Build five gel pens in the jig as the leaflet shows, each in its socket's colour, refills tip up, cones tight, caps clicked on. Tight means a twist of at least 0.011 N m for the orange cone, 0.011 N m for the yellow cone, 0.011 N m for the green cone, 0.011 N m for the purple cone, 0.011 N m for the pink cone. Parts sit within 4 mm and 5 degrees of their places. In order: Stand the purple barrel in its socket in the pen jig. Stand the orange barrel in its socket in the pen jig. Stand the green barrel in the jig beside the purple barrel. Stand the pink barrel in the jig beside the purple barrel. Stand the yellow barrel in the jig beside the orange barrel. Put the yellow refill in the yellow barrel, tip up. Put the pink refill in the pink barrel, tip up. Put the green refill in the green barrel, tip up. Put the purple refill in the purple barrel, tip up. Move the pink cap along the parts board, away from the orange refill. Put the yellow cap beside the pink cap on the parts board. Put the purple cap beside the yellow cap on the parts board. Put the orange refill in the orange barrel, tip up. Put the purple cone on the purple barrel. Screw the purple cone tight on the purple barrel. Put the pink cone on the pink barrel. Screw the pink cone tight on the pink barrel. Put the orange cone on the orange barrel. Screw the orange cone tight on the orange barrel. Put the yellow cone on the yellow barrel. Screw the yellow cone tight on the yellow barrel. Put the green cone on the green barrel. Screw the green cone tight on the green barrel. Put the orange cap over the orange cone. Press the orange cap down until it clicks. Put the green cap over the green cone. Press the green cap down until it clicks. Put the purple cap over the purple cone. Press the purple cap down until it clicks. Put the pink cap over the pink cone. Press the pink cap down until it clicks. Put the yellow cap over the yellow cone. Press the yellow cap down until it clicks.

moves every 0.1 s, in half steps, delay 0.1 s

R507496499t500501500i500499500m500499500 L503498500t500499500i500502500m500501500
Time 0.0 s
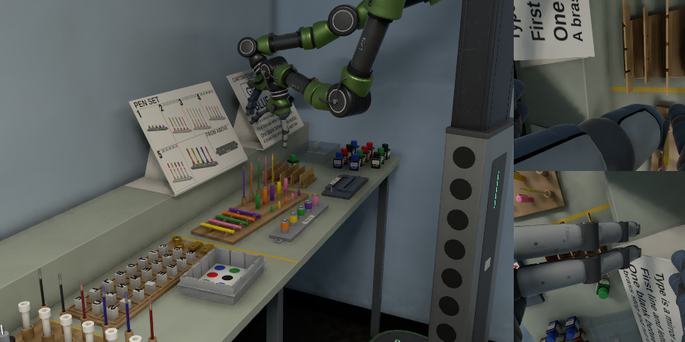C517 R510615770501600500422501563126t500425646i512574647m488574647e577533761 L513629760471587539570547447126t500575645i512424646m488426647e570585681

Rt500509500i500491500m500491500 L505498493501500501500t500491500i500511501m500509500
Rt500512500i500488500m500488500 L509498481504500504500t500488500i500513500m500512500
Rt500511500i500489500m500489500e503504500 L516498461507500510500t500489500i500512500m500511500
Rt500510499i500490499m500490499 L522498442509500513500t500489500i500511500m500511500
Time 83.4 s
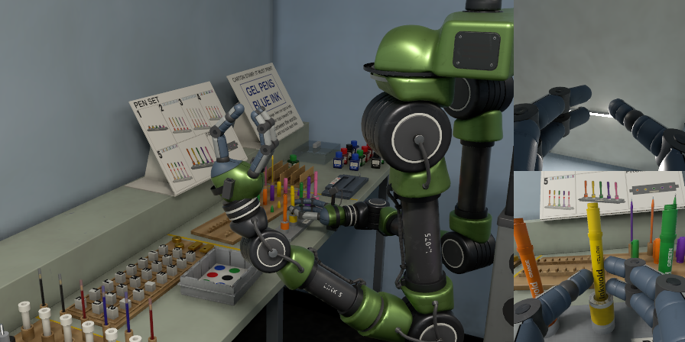C517 R530661657411497545545499589010t500486646i512513647m488513647e627655571 L499554478517402486408479534016t500517645i512484646m488484647e581654487

Ri500502500m500502500
hold
hold
hold
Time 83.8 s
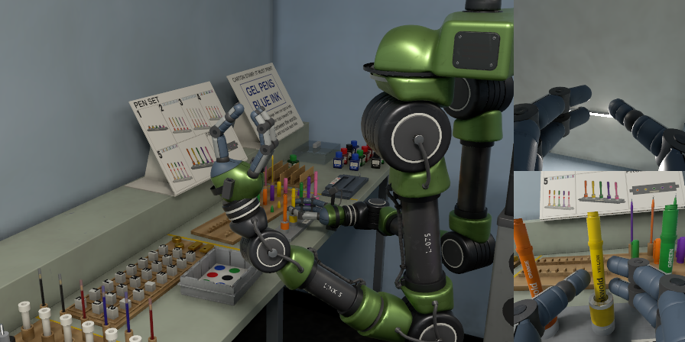C517 R530661657411497545545499589016t500483646i512516647m488516647e627655571 L499554478517402486408479534016t500517645i512484646m488484647e581654487

R506496497
R522486488
R539470480
R545436478
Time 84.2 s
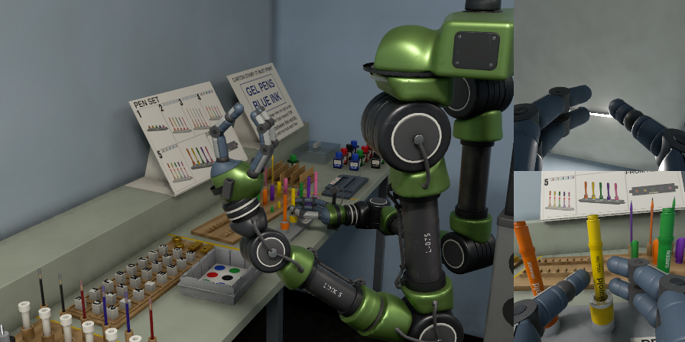C517 R532660656411497545545499589016t500483646i512516647m488516647e628655571 L499554478517402486408479534016t500517645i512484646m488484647e581654487

R539400480
R530372486
R525360486500500503500
R521356481503498506500
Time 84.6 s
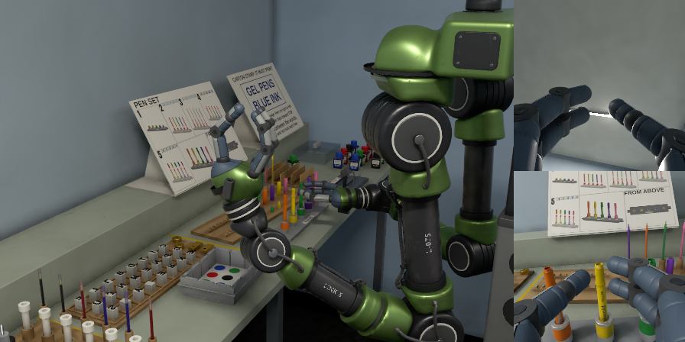C517 R538644653411497545545499589016t500483646i512516647m488516647e630655565 L500554478517403486408479534016t500517645i512484646m488484647e581654487

R517356471505496514500
R505364446511492530500
R492372423516488545500
R486384407519482553500
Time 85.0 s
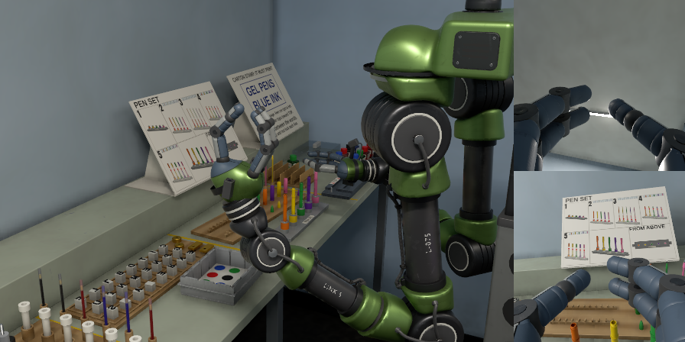C517 R540620647410487542542500591016t500483646i512516647m488516647e629655565 L499554478517402486408479534016t500517645i512484646m488484647e581654487

R486396407516482553500
R492418423512484546500
R495440442508488536500
R500466465506492521500
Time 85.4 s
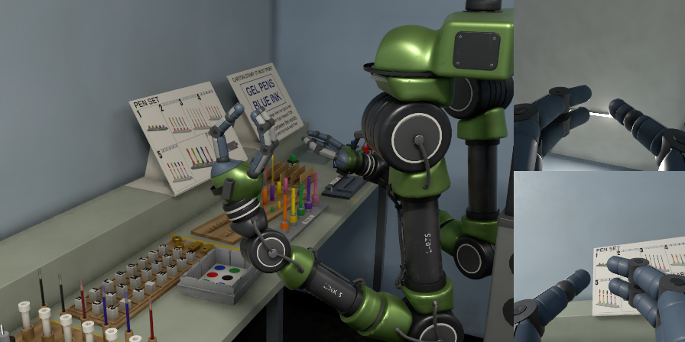C517 R537602632414459532533503594016t500483646i512516647m488516647e633654562 L499554478517402486408479534016t500517645i512484646m488484647e581654487

hold
hold
hold
hold
B500498500
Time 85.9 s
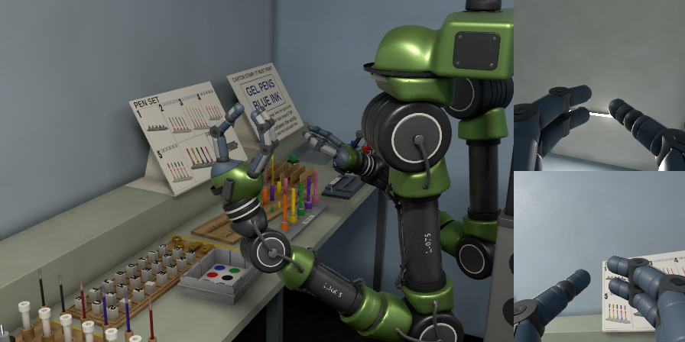C517 R537599629417453528531503595016t500483646i512516647m488516647e634654562 L499554478517402486408479534016t500517645i512484646m488484647e581654487

B500493501
B501485502
B502476503
B502468504
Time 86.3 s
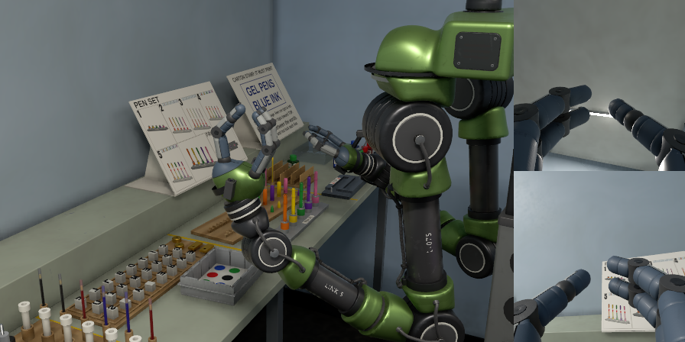C517 R538599631416453528530503595016t500483646i512516647m488516647e636654565 L500554479517403486408479533016t500517645i512484646m488484647e582654489

B503461506
B503454507
B504448507
B504442508
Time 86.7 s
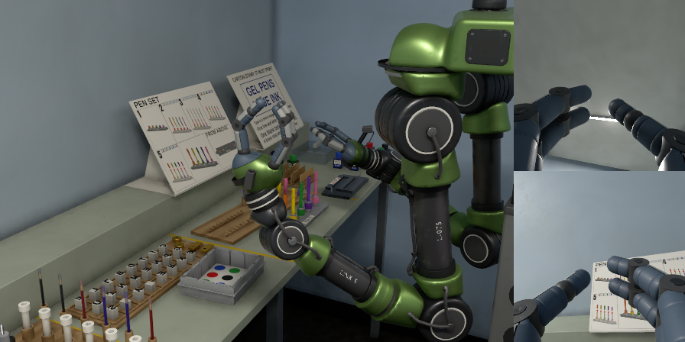C517 R544599644416453527529503596016t500483646i512516647m488516647e642654579 L509554492518402486408479532016t500517645i512484646m488484647e591654502

B504437509
B504433509
B505430509
B506428510
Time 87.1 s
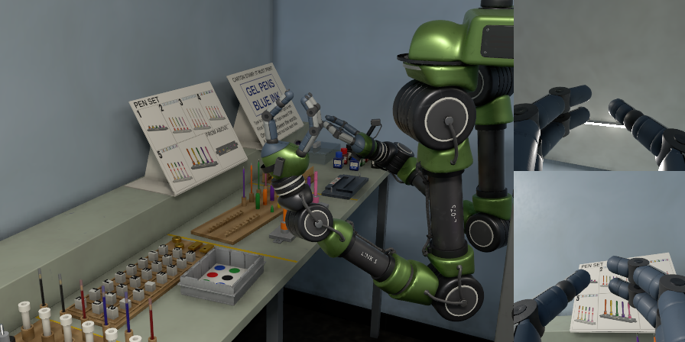C517 R554599664415453525527503596016t500483646i512516647m488516647e654654602 L523554511518402487407479530016t500517645i512484646m488484647e604654524

B506427510
B505426510
B505426510
B505428510
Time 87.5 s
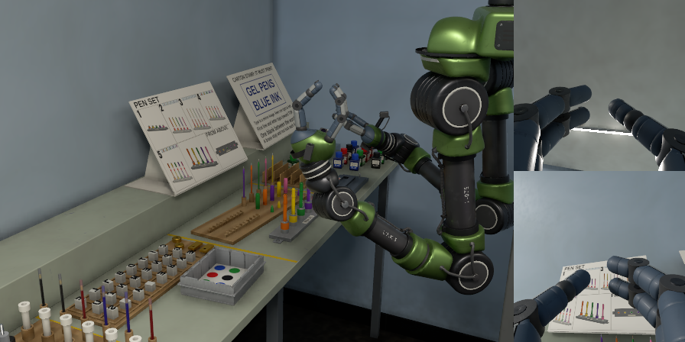C517 R565599690415453522524503597016t500483646i512516647m488516647e666654630 L538554536518402487406479527016t500517645i512484646m488484647e618654551

R503498500 B505430510
B505433509
B505438509
B504443508
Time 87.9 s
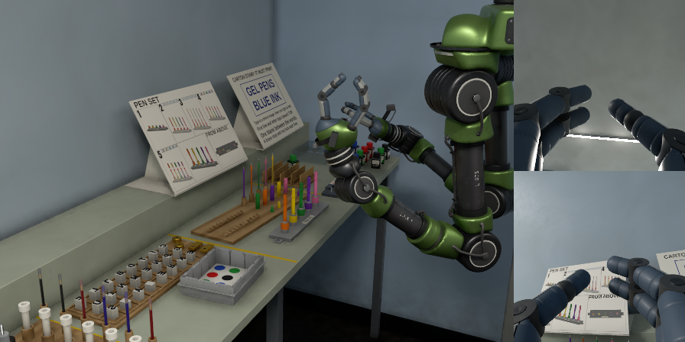C517 R575599714414453520521503598016t500483646i512516647m488516647e678654657 L552554560519402488405479524016t500517645i512484646m488484647e632654577

B503448507
B503455506
B503462505
B502469504
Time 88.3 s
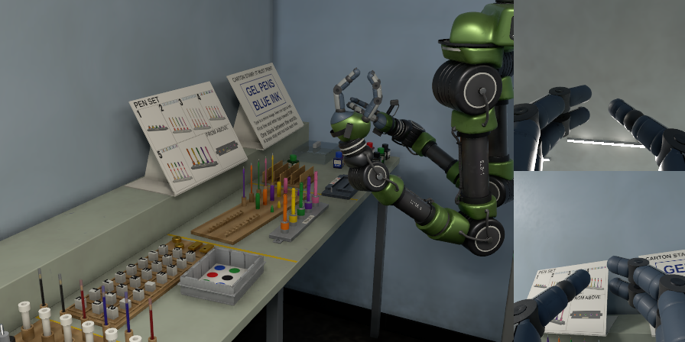C517 R582599733414453518519503598016t500483646i512516647m488516647e685654678 L562553578519402488405479522016t500517645i512484646m488484647e642654596

B501477503
B501486502
B501494501
hold
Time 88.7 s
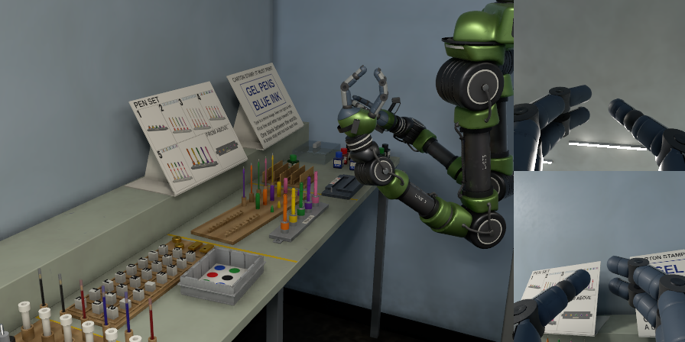C517 R585599742414453517518503598016t500483646i512516647m488516647e689654687 L567553587519402489405479522016t500517645i512484646m488484647e646654605

hold
hold
hold
hold
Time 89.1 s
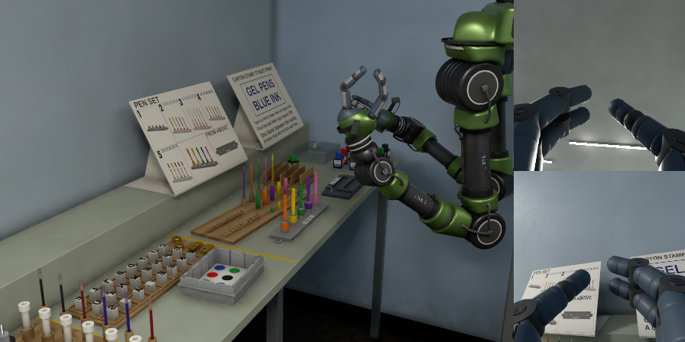C517 R584599741414453517518503598016t500483646i512516647m488516647e689654687 L566554586519402488405479521016t500517645i512484646m488484647e646654606

R482512492495498494500t500501500i500499500m500499500
R457526480489496485500
R423546470486496475500
R399560467484498468500
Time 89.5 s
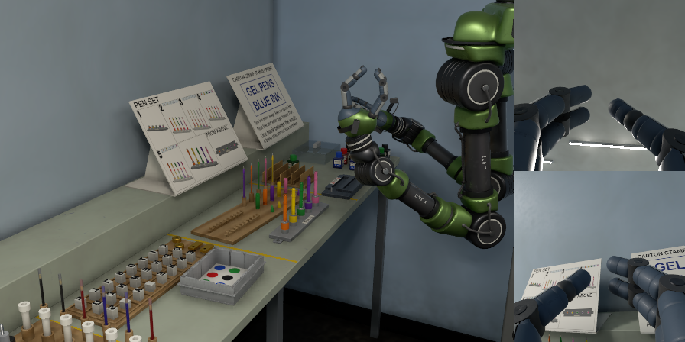C517 R581601740412456518517505598015t500483646i512515647m488515647e689654688 L567554586519402489405479521016t500517645i512484646m488484647e646654606

R379572472487504465500
R368580474492508464500
R364586479497512464500
R364590479500516465500
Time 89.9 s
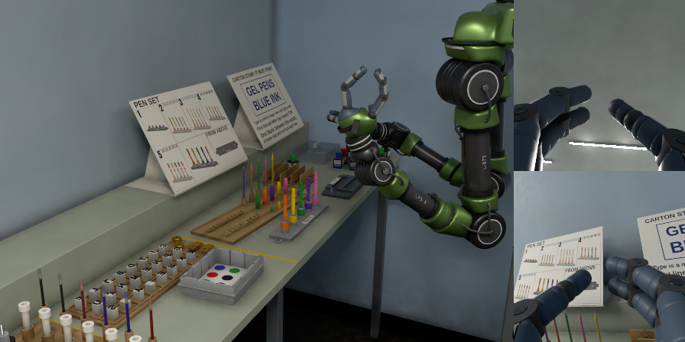C517 R562613736406474522520509598014t500484646i512515647m488515647e686655695 L567554586519402488405479521016t500517645i512484646m488484647e646654606

R369596482501520466500
R376604483503522468500
R396610490504520475500
R418610496504514480500
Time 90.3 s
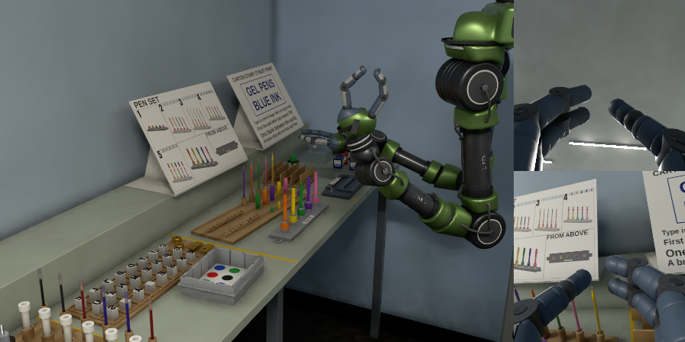C517 R540629733405492532531504595014t500484646i512515647m488515647e676656702 L566554586519402488405479521016t500517645i512484646m488484647e646654606

R446596503
R466576507500504494500
R483546508
hold
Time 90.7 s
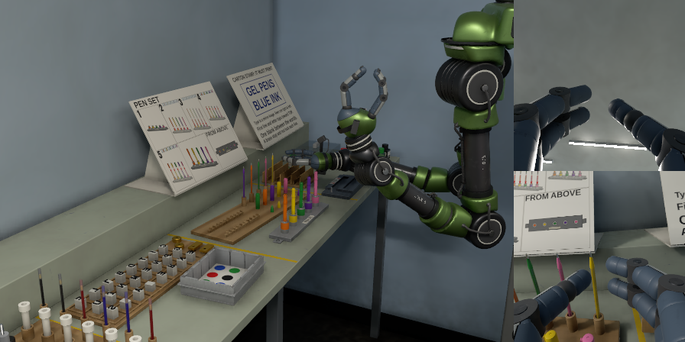C517 R528646733407499537537500593014t500484646i512515647m488515647e668655704 L566554586519402488405479521016t500517645i512484646m488484647e646654606

hold
hold
R501498499
hold
R490498498
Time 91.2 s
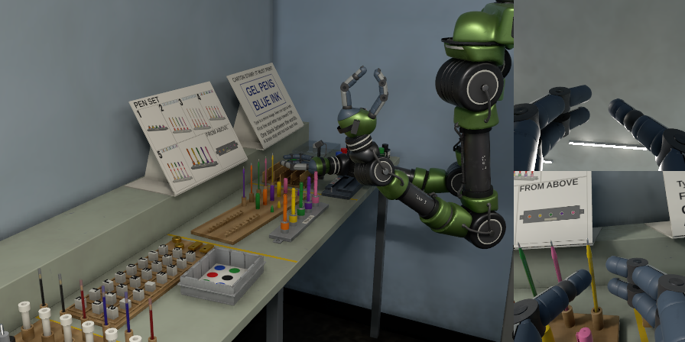C517 R527649734407500538538500593014t500484646i512515647m488515647e668655704 L566554586519402488405479521016t500517645i512484646m488484647e646654606

R469498499
R452498501
R446498506499498499500
R459498508
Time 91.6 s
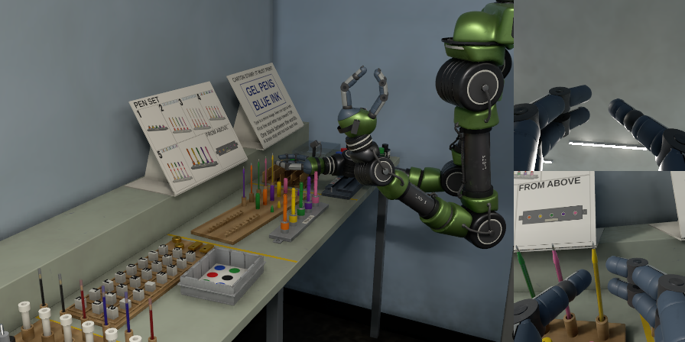C517 R521649734407500538538500593014t500484646i512515647m488515647e664654705 L566554586519402488405479521016t500517645i512484646m488484647e646654606

R477498507
hold
hold
hold
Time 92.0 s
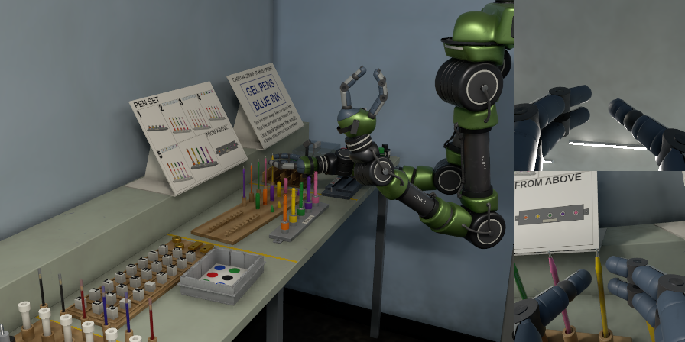C517 R517649735407500537537500593014t500484646i512515647m488515647e658653706 L566554586519402488405479521016t500517645i512484646m488484647e646654606

hold
Rt500505500i500496500m500495500
Rt500506500i500495500
Ri500495500m500495500
Rt500506500i500494500m500494500
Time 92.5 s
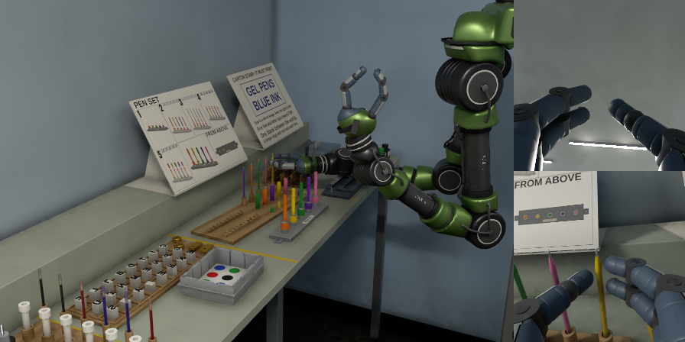C517 R517649735407501537537500593008t500487646i512512647m488512647e658653706 L566554586519402488405479521016t500517645i512484646m488484647e646654606

Rt500506500i500494500m500494500
Rt500502499i500499499m500498499
Rt500503498i500498498m500498498
hold
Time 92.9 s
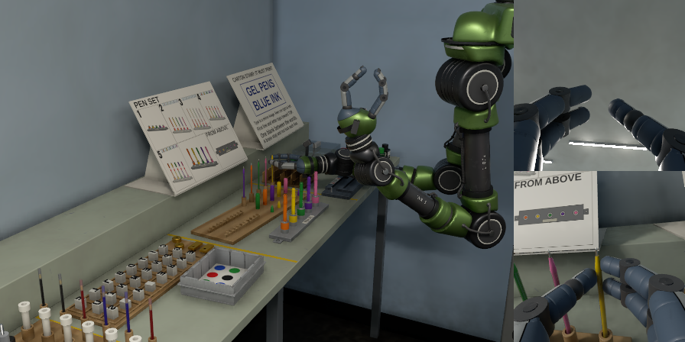C517 R517649735407501537537500593003t500490647i512509648m488509648e658653706 L566554586519402488405479521016t500517645i512484646m488484647e646654606

R503496500i500498499
R503478500
R503456497
R507432493
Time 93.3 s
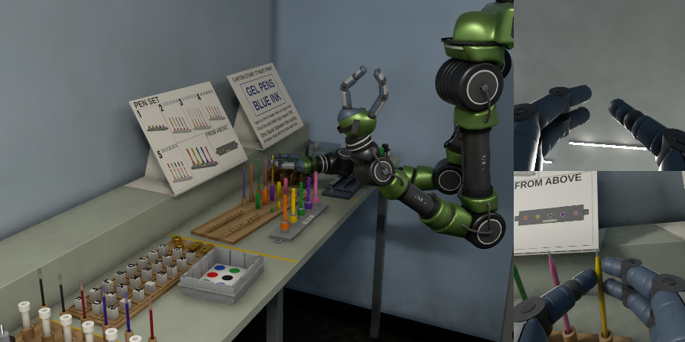C517 R517648735407501537537500593003t500490646i512510647m488510647e658653706 L566554586519402488405479521016t500517645i512484646m488484647e646654606

R514418482500502497500
R523412454497502494500
R529414419496502490500
R528426388495504488500
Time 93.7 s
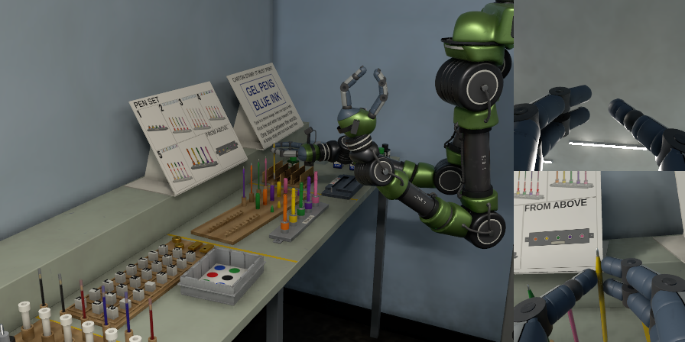C517 R519636732407502538538500593003t500490646i512510647m488510647e659653706 L566554586519402489405479521016t500517645i512484646m488484647e646654606

R521438366494506484500
R513452355492506483500
R506458350491506481500
R504462350490506480500
